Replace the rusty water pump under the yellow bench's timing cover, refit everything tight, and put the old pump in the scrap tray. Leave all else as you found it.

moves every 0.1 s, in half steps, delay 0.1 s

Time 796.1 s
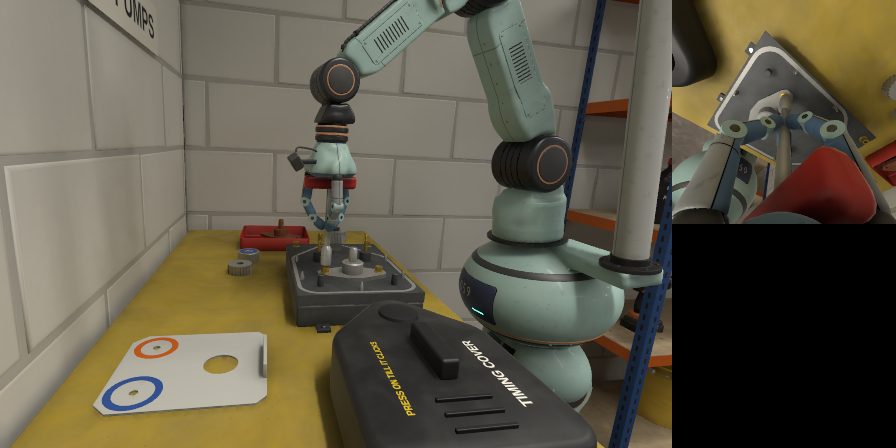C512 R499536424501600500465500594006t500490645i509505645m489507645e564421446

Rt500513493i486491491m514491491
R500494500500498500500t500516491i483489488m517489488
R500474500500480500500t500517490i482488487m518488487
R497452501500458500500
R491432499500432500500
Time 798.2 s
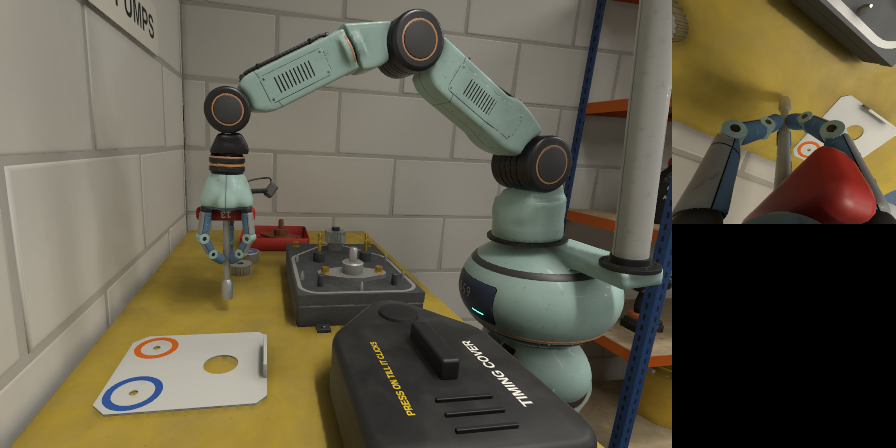C512 R455555413500600502530502405006t500490645i509505645m489506645e530455435

R500524500
R500508500
hold
hold
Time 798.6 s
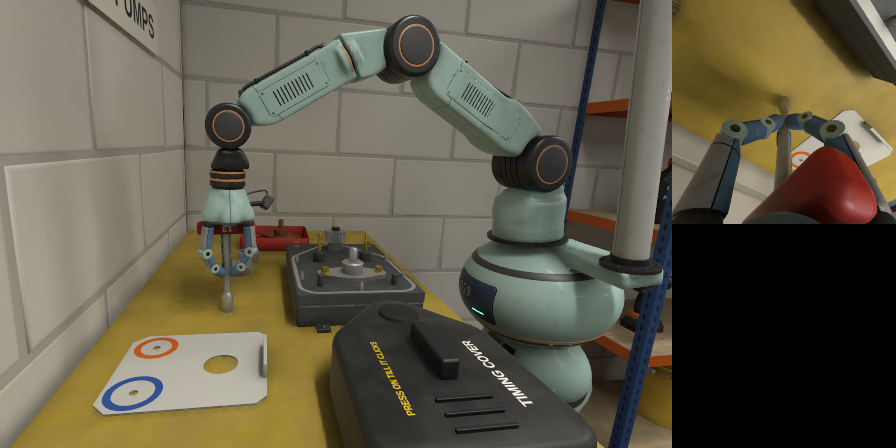C512 R455558413499600502535502406006t500490645i509505645m489506645e530456435

hold
R500502500t500509495i491494494m510494494
Rt500499500i499500500m501500500
R500500500t500498500i502501500m498501500
Rt500498500i502501500m498501500
R500498500
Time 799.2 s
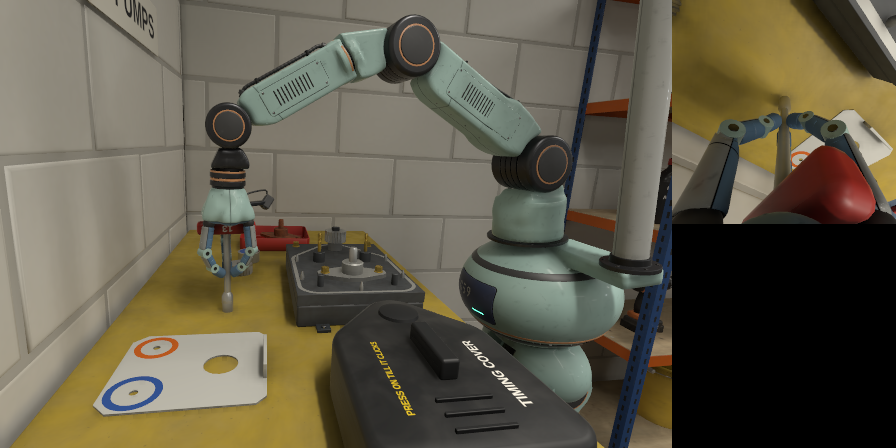C512 R455557413499600502535502406011t500488646i511506645m487507645e530456435

hold
R500498500
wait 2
Rt500496501i503502501m497502501
Rt500480506i517510506m484509506
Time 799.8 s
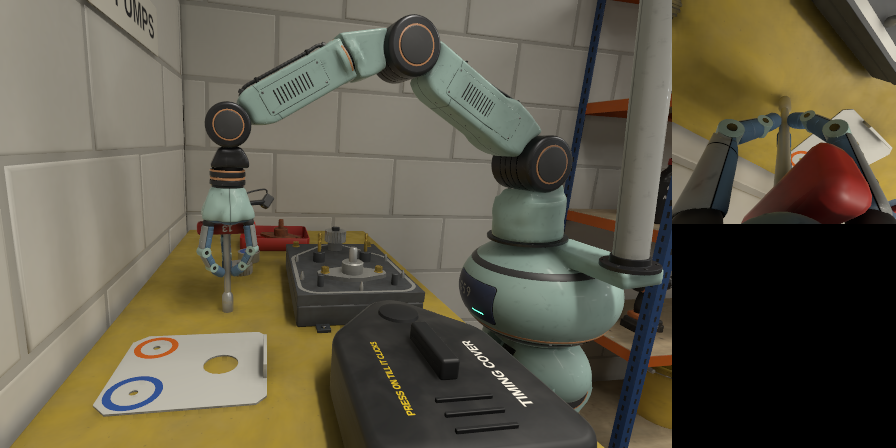C512 R455557413500600502535502406013t500487646i512507645m486508645e530456435

Rt500458507i538522507m463521507
Rt500444502i551530502m451529502
Rt500450496i545526496m457525496
Rt500469494
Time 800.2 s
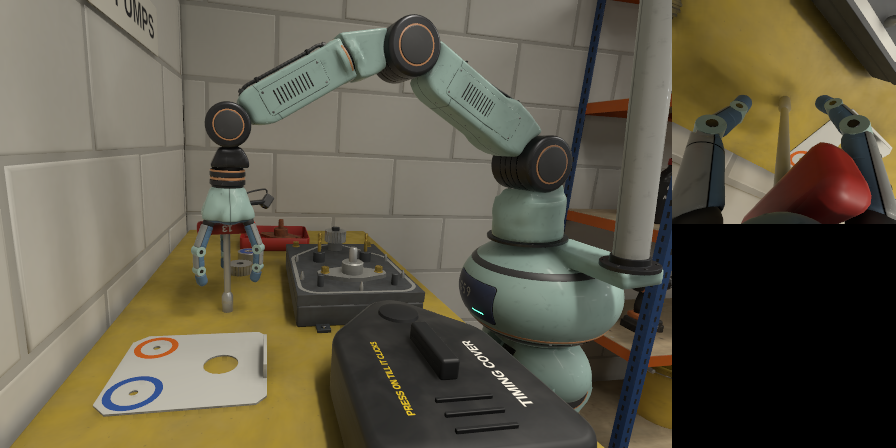C512 R455557413500600502535502406120t500432651i559534651m441534651e530456435

hold
hold
Rm498501499
Rt500502499i499499499m501499499
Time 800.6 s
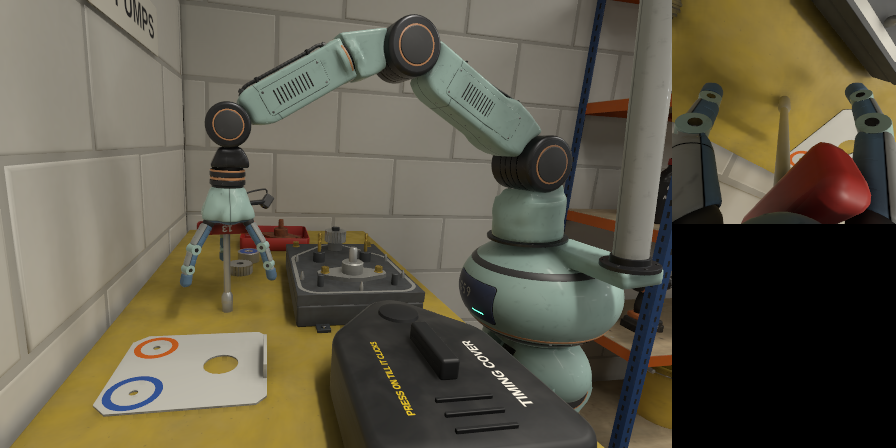C512 R455557413500600502535502406142t500418647i571541647m430541647e530456435

R500494500t500512500i490494500m510494500
R500488500
R500478500t500511500i491495500m510494500
R500470500t500506499i492495499m509495499
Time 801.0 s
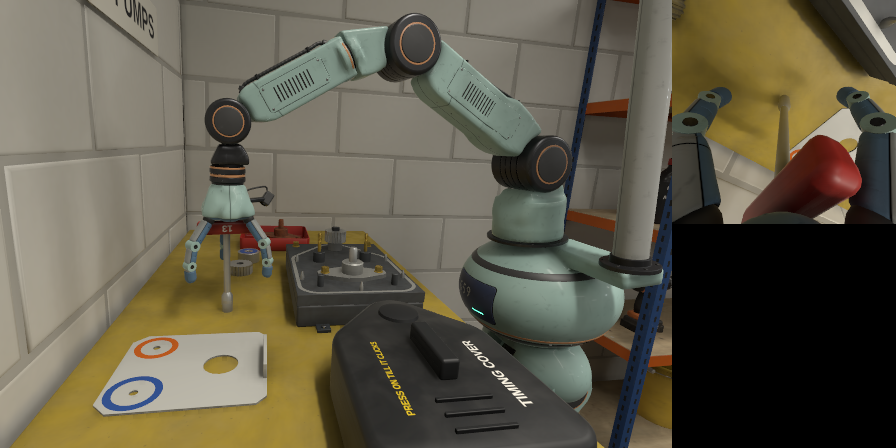C512 R455554413500600502535502406123t500431647i561535647m440535647e530455435

R500464500t500505499i492495499m510495499
R500460500t500505500i491495500m510494500
R500456500t500506500i490494500m511494500
R500454500t500507500i490494500m511493500
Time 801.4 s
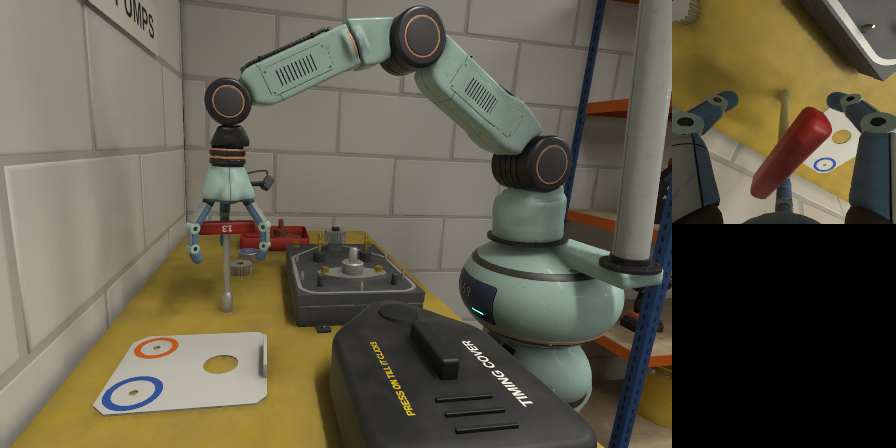C512 R455546413499600502535502406102t500437647i550529647m452528646e533451436

R500456500t500508500i490495500m511494500
R500454500t500508500i490494498m510494495
R500454500t500509500i490494494m510494491
R500454500t500509500i490494491m512493487
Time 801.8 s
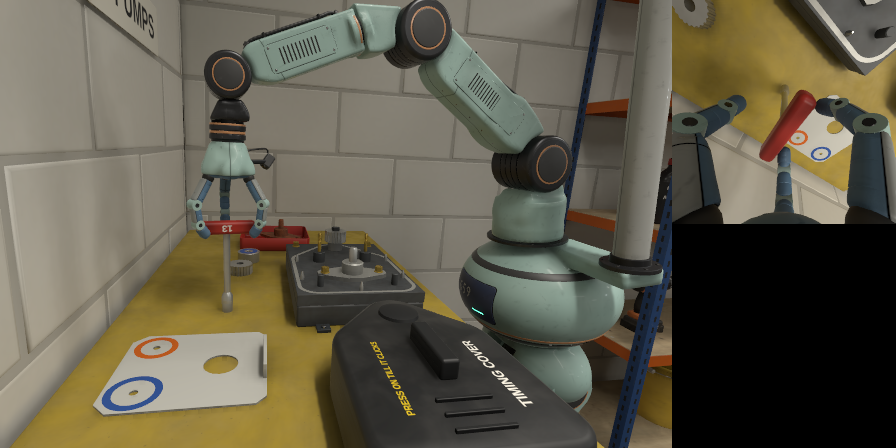C512 R455535413499600502535502406075t500447647i538522645m465520642e535448437

R501454498499508502500t500508500i488494488m510494490
R502450497498518503500t500512493i490494491m510494494
R509458484498528503500t500512490i490495495m509495498
R518472466498534503500t500512488i492495498m505497500
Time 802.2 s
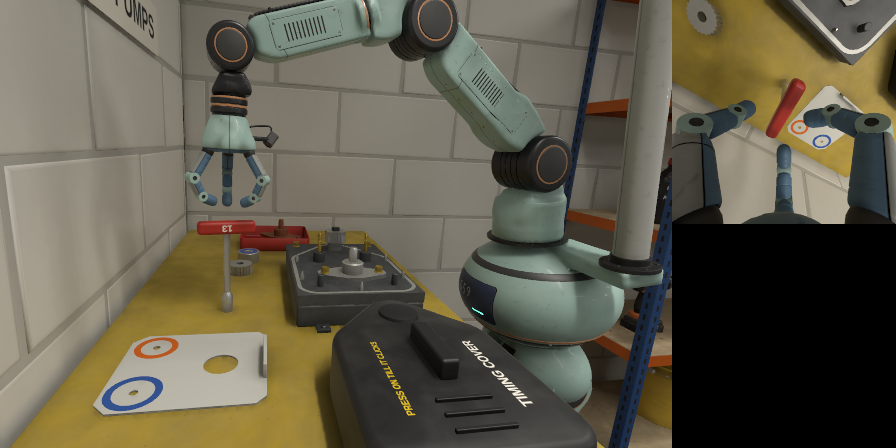C512 R455525412497600500523501403047t500461641i525515633m477513633e538444437

R526488455498536503500t500512491i495497499m504498500
R528496449498534503500t500509495i496497499
R528500449498532503500t500507498m502499500
R529500447498532503500t500505500i498499500
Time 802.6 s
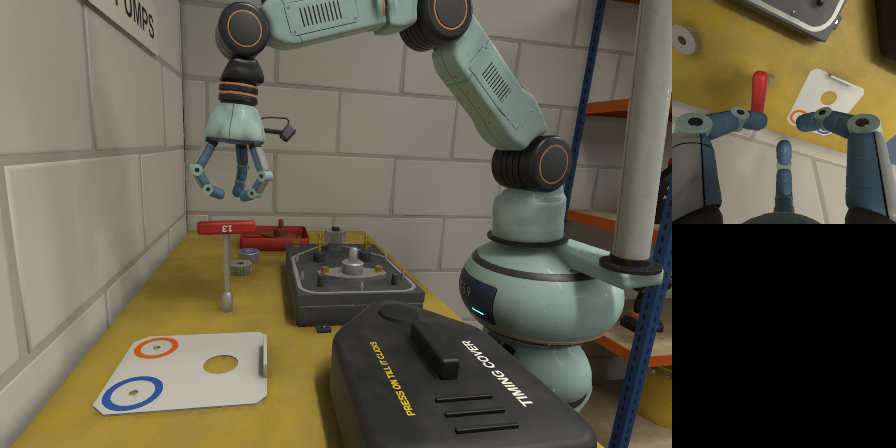C512 R461524401495600500497500400031t500473633i519511632m481511633e543440433

R529500447498532503500t500505500
R529500447496530502500i499500500
R528498449496530502500t500505498i495497497m505497497
R530500450496532502500t500501499i498499499m502499499
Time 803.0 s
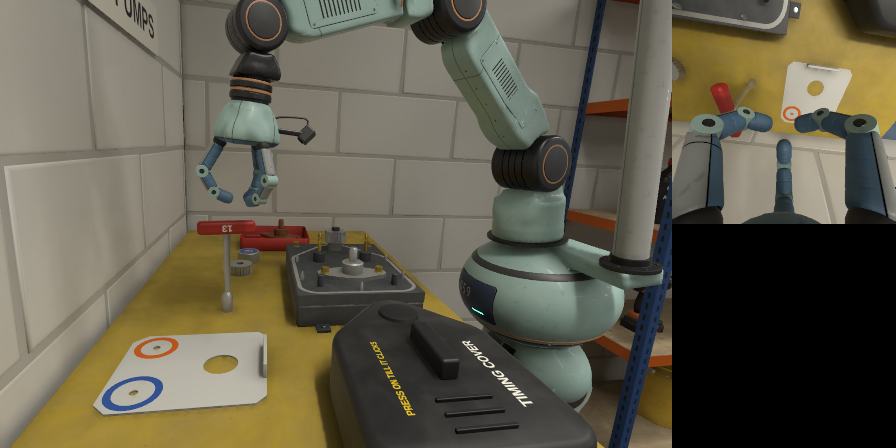C512 R468524390492600500473498404026t500478632i518510632m482510632e547438429

R529500447496532502500t500501500i501500500m499500500
R529502447495532504500t500499501i502501502
R528508449495534504500m498501501
R527516453493538503500
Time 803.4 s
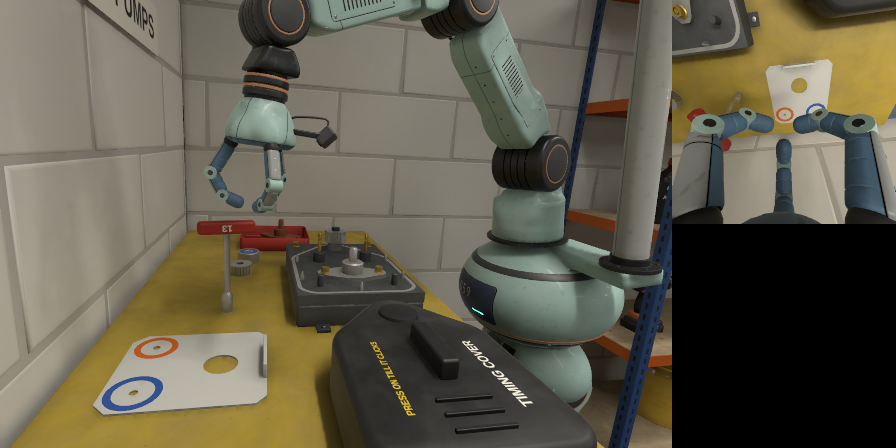C512 R474524378489599499450494414025t500479632i518510632m482510632e550437425

R522530461493540503500
R515546474493540503500
R507556486493538503500
R503558495493534503500
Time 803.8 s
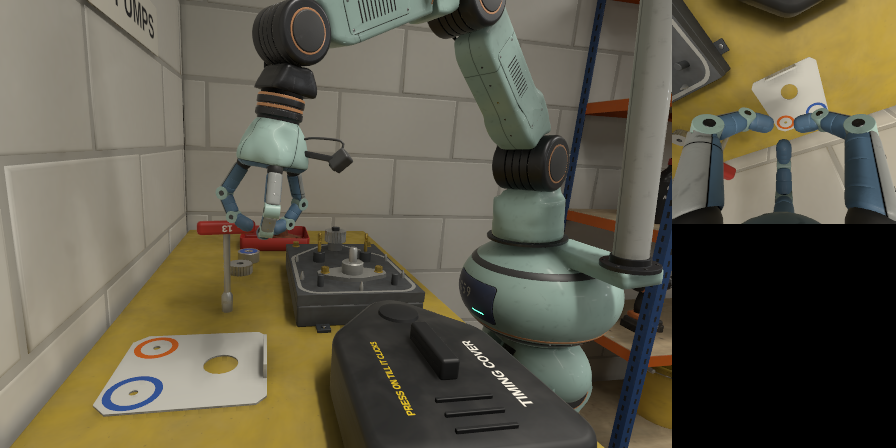C512 R477532372487599498429489430026t500479633i518510633m482510632e551438422

R500560500495532504500
R500560500495530504500
R500560500493532503500
R500558500493532503500
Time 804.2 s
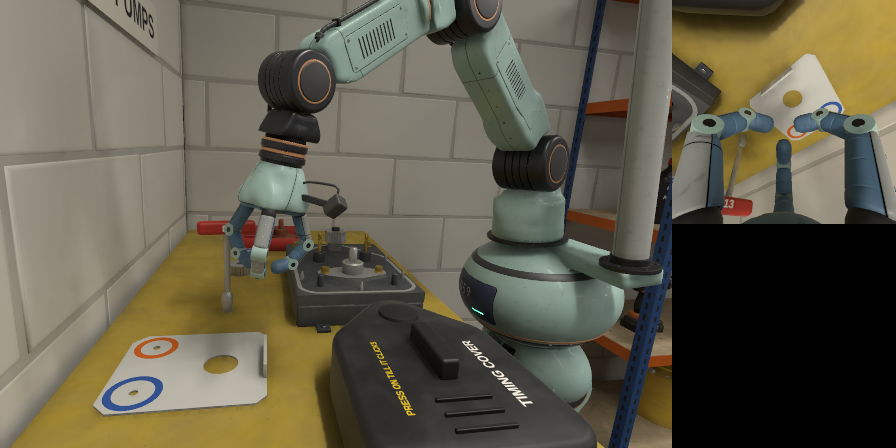C512 R477547372484599498413484453026t500479633i518510633m482510632e548442419

R500554500493528503500
R502552501493526503500
R502546501494524501500
R500538500496520502500
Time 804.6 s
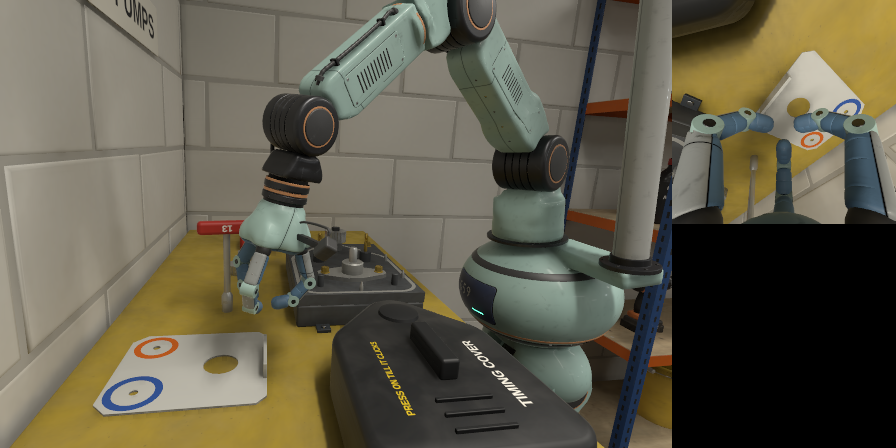C512 R477558372481598497406481473026t500479633i518510633m482510632e545446417

R500528500496514502500
R500520500497510501500
R500512500499506502500
R500504500
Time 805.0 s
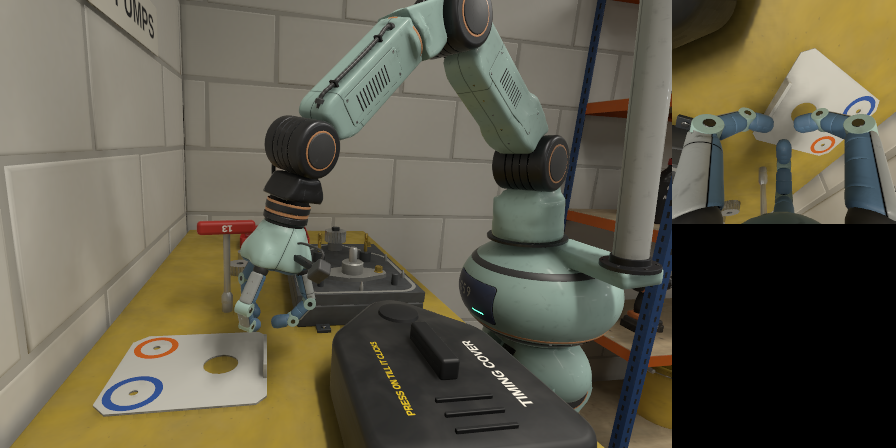C512 R477563372480598497404480481026t500479633i518510633m482510632e544448416

R500500500500500500500
hold
hold
R500510500
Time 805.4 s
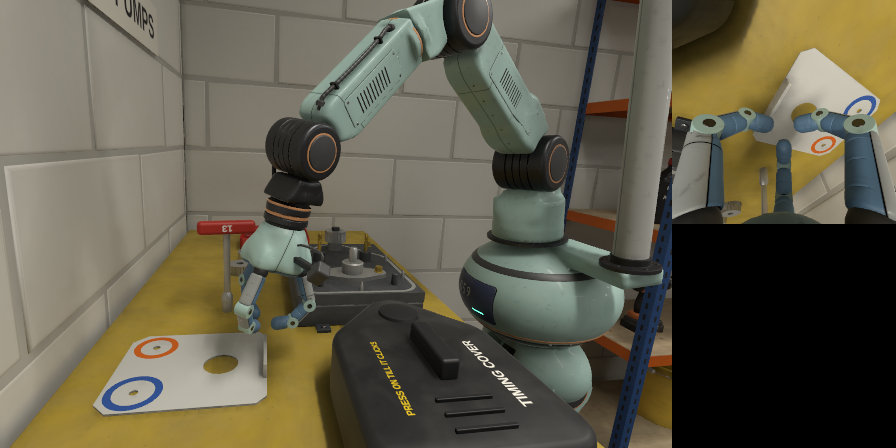C512 R477563372480598497404480482026t500479633i518510633m482510632e544448416

R502526501
R502534501500502500500
R500532500
R500530500
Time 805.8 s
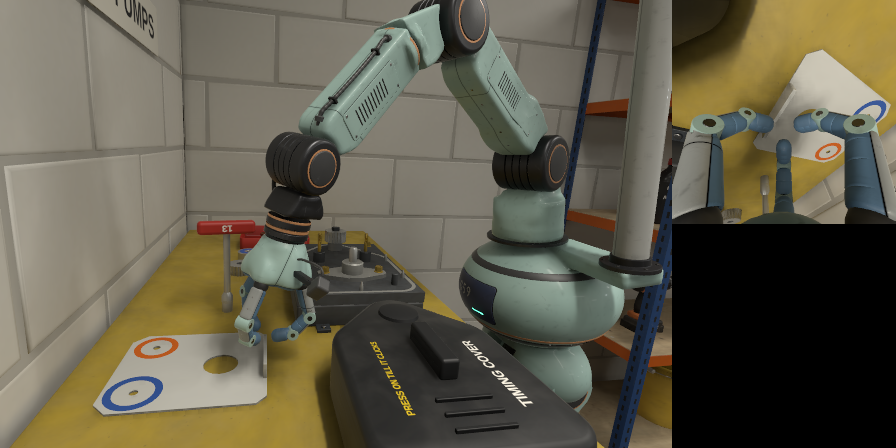C512 R478569372480598497404480482026t500479633i518510633m482510632e542452414

R500526500
R500522500
R500522500
R500516500
